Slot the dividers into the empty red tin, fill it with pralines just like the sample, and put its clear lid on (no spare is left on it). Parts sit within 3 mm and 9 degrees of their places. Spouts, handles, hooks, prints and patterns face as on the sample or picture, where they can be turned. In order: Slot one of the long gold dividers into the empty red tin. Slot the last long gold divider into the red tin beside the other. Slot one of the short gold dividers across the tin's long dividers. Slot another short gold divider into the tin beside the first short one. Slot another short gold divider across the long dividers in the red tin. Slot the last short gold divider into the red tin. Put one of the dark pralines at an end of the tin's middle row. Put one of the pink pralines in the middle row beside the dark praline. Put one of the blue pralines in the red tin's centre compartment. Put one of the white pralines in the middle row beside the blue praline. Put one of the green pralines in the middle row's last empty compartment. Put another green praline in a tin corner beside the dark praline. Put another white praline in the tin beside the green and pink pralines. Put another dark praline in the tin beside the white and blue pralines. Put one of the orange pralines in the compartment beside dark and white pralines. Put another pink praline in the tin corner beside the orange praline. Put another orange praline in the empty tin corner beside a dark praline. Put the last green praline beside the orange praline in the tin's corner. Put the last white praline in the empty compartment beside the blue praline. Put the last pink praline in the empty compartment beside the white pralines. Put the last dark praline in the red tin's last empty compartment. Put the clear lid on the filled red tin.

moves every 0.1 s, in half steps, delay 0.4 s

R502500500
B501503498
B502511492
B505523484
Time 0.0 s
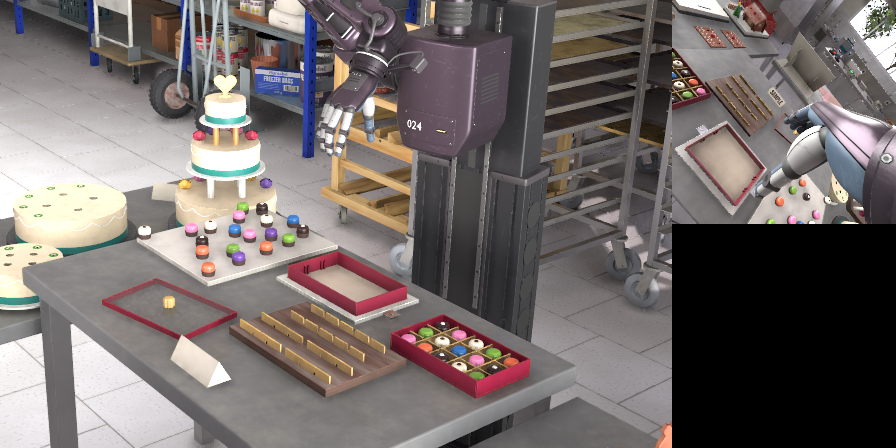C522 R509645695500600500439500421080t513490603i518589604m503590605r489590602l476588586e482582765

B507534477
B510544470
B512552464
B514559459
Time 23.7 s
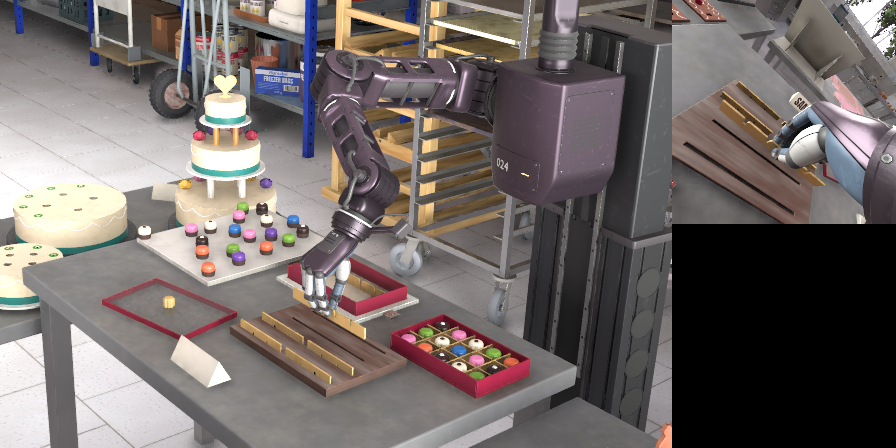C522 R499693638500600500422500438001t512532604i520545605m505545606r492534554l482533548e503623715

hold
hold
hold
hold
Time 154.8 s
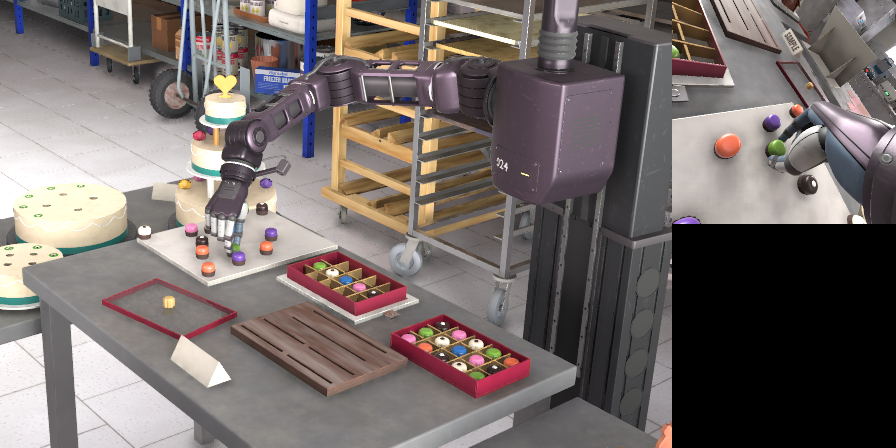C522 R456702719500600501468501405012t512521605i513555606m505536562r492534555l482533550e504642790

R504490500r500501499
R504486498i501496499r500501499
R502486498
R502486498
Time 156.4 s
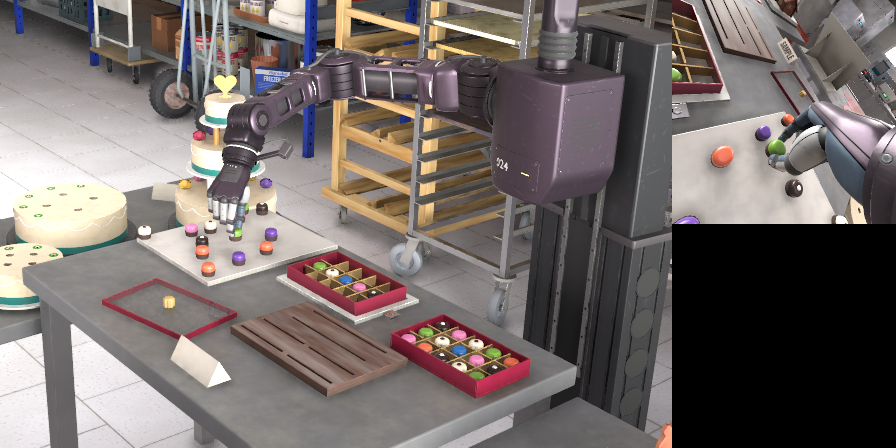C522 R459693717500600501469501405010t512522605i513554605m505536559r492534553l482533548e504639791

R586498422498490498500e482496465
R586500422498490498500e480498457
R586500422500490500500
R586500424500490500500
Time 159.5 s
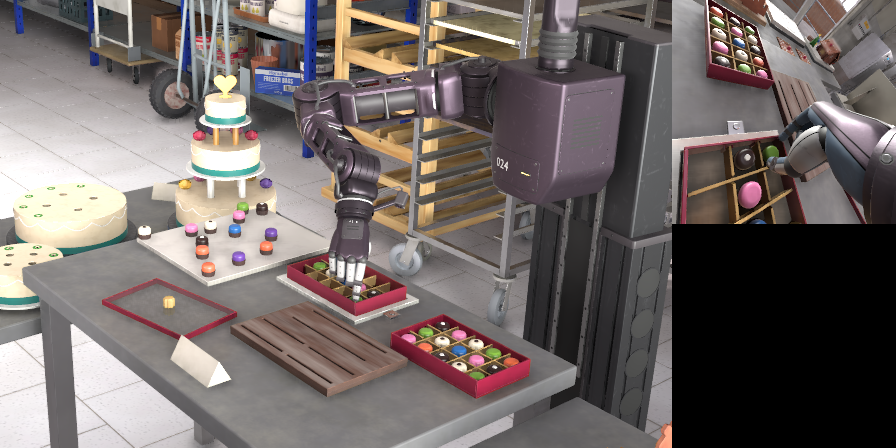C522 R511699668500600500489500401017t513518605i513560606m505536561r492534554l482533548e494647756

R502480500l500500501
R498468504m500500501
R487468517
R474476533502498500500r500499501
R455486554502496500500
R440494571500496500500
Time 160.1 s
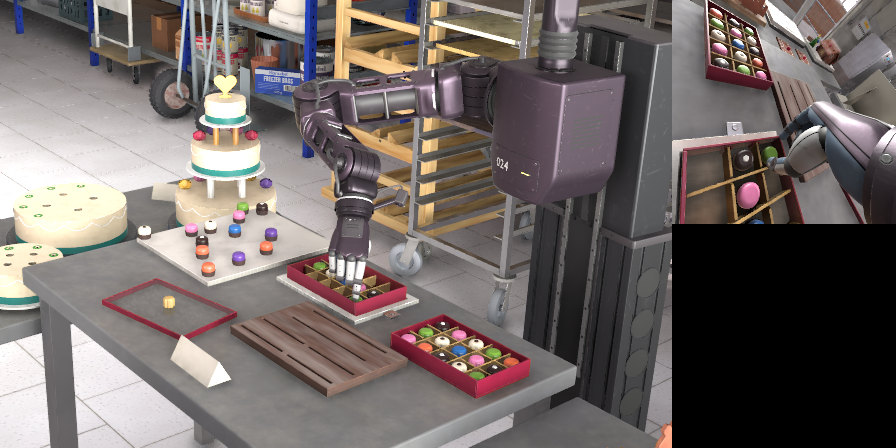C522 R511697668500600500489500401018t513518605i513561606m505536562r492534555l482533549e494645756

R430498582500496500500
R426500586500494500500e522482587
R426498586500494500500
R426498586500494502500
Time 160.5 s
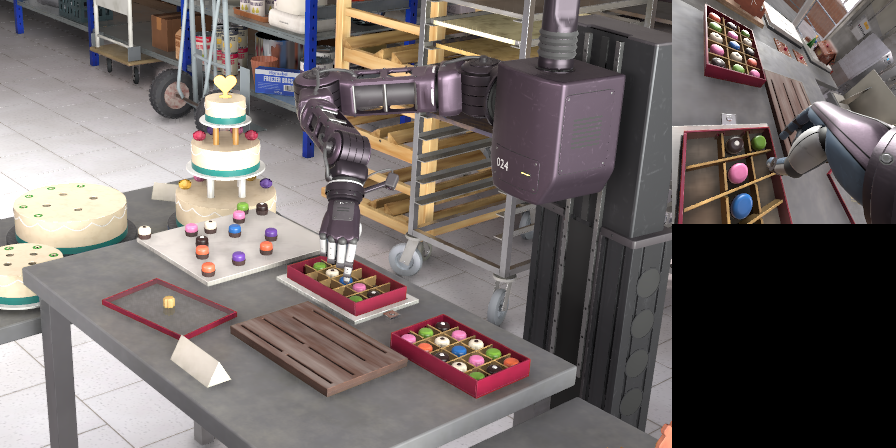C522 R503693678500600500491500400018t513518605i513561606m505536562r492533556l482533550e495641767

R428500584
R426500586502494500500
R424500586502494500500
R426500586502494500500
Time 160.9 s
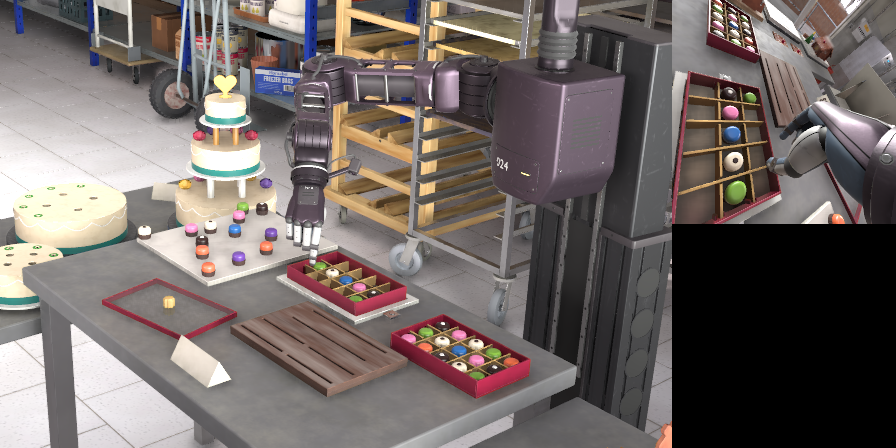C522 R489692694501600500494500400018t513518605i513561606m505536562r492533556l482533550e500639783

R426500586500494502500
R426498586500494502500
R428500584500494502500e504496508
R430500582502494500500
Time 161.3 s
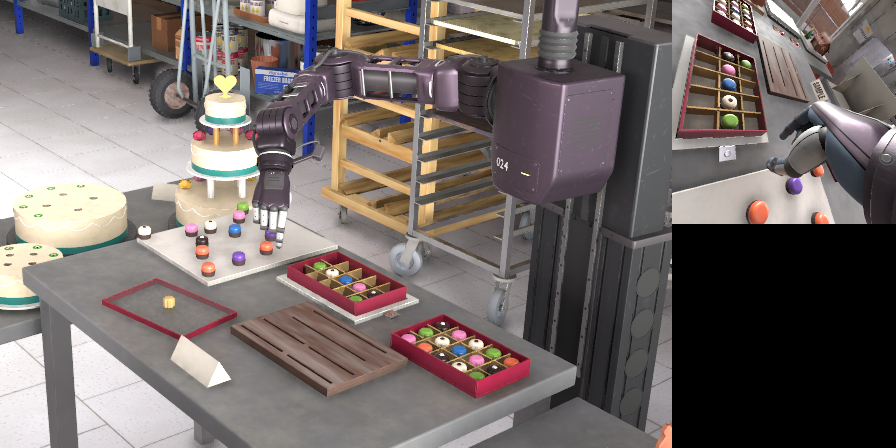C522 R474693711501600500497500400018t513518605i513561606m505536562r492533556l482533550e505639792

R434498575
R441498567502496502500
R449502559502496502500
R458506548
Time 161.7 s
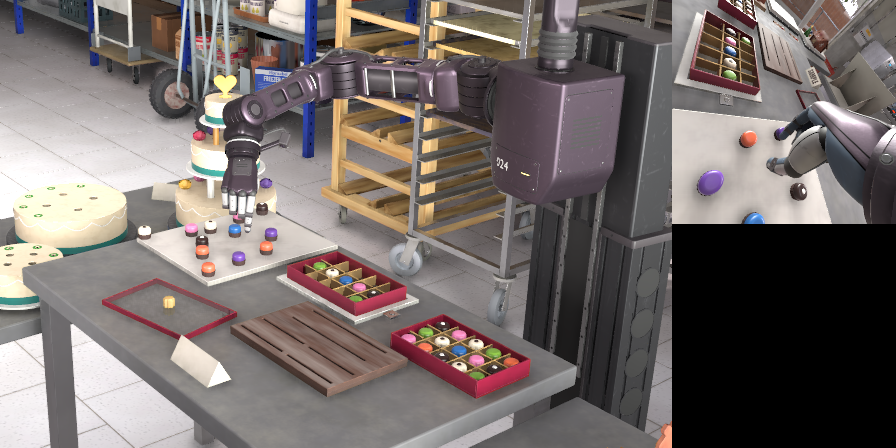C522 R459693729500600500501500400018t513518605i513561606m505536562r492533556l482533550e506639794

R470512536
R481516523
R491512512
hold
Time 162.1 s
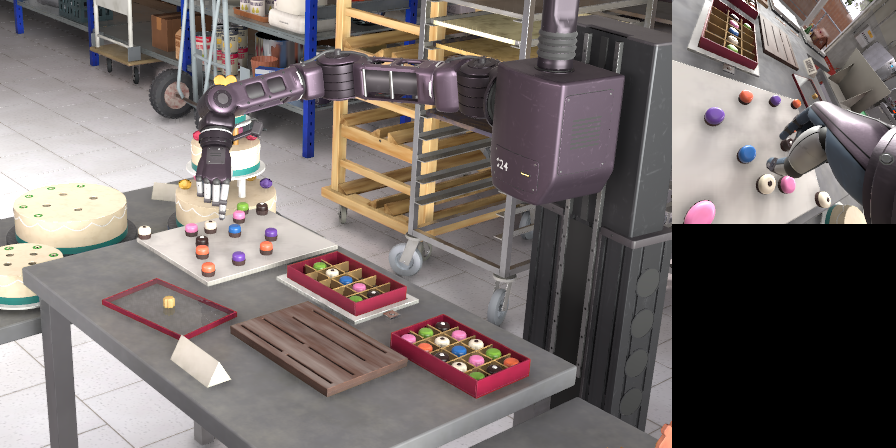C522 R448693742500600500504500400018t513518605i513561606m505536562r492533556l482533550e504641790

hold
hold
R502508500
R502518502498498500500
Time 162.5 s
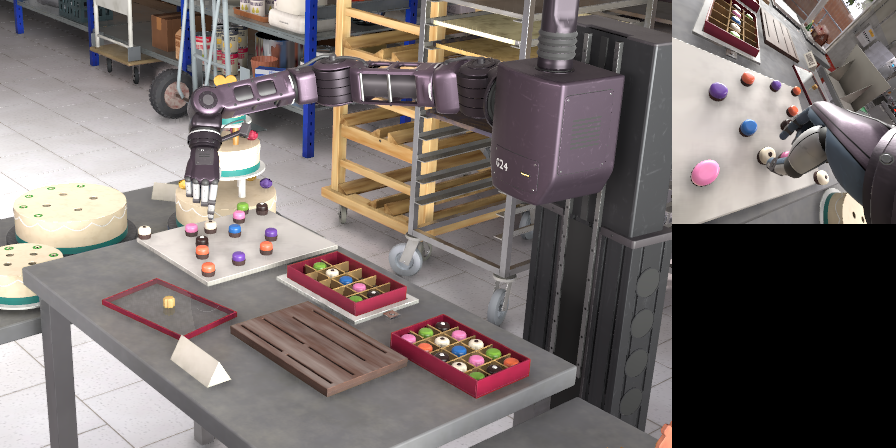C522 R444696747500600501504501400018t513518605i513561606m505536562r492533556l482533550e502642788

R502524502
R502524500500500500500
R502518498
R502514498
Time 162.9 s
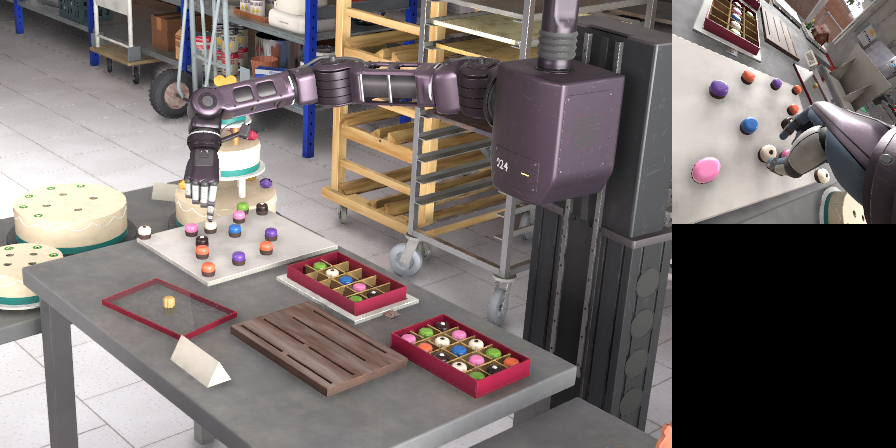C522 R444697747500600500505500400018t513518605i513561606m505536562r492533556l482533550e502643787

hold
hold
hold
Rt500505500i500493500
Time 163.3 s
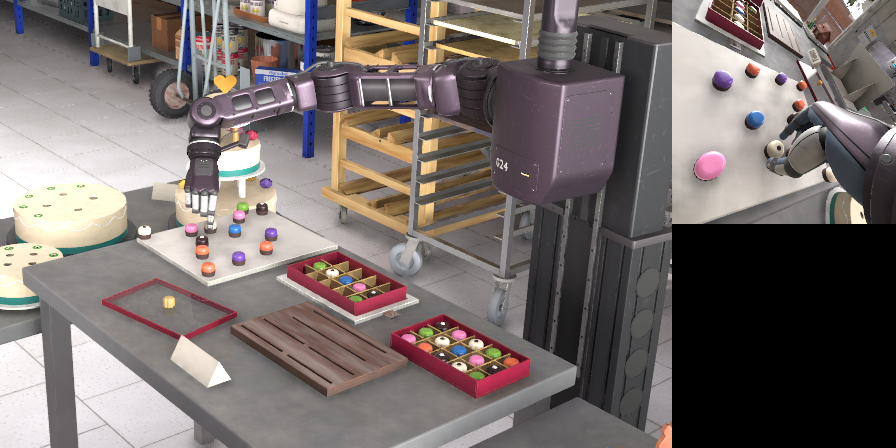C522 R443702747500600500505500400018t513518605i513561606m505536562r492533556l482533550e502645786

hold
Rt500505500i500493500
Rt500505500i500494499
Rt500503499r500500499
Rm500500499r500501498l501500499
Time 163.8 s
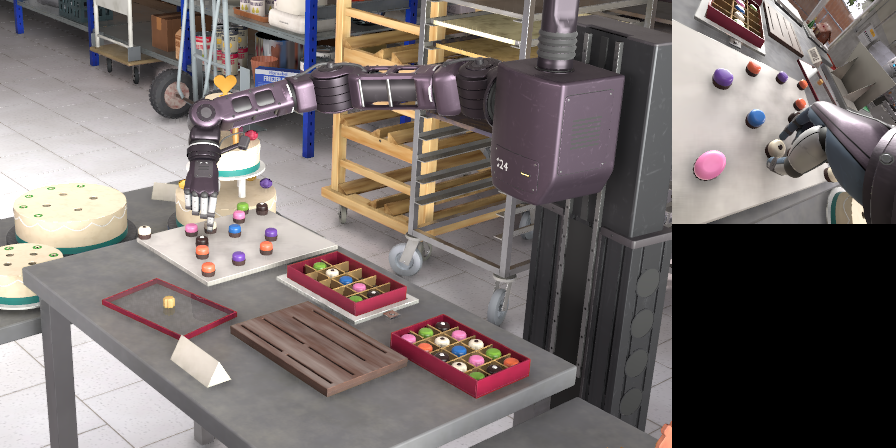C522 R443702747500600500505500400013t513521605i513556606m505536562r492533556l482533550e502645786

Rm500500498r500500498
R504494500r500500498l500500498
R504490500m500500498r500500498
R502488498
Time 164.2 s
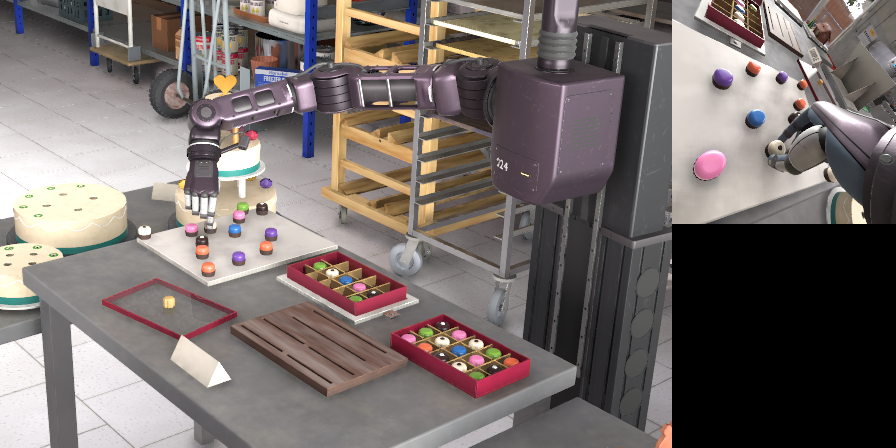C522 R443702747500600500505500400011t513522605i513554606m505536562r492534555l482533550e502645786

R502486498
R502484498
R504486500
hold
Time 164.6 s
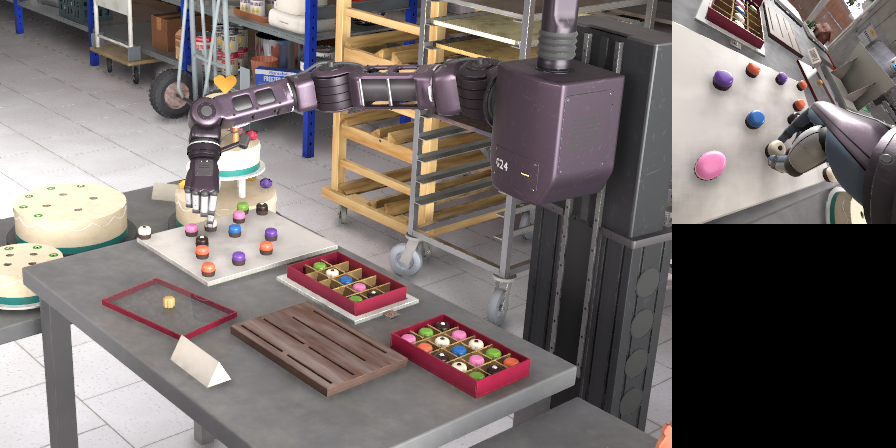C522 R443701747500600500505500400011t513521604i513554606m505536560r492534553l482533548e502645787

hold
hold
R502482498
R506466496
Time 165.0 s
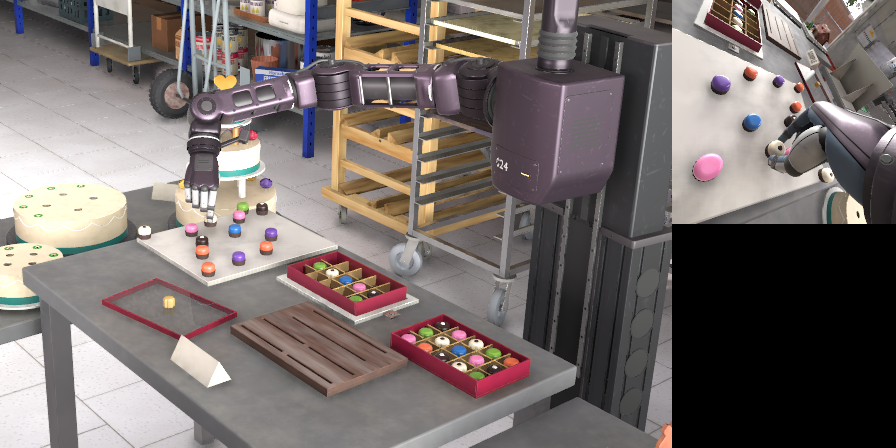C522 R444699747500600500505500400011t513521604i513554606m505536560r492534552l482533548e502644787

R515464483e505478514
R528472469
R546484450500498500500
R563492431500496500500
R574496418498496500500
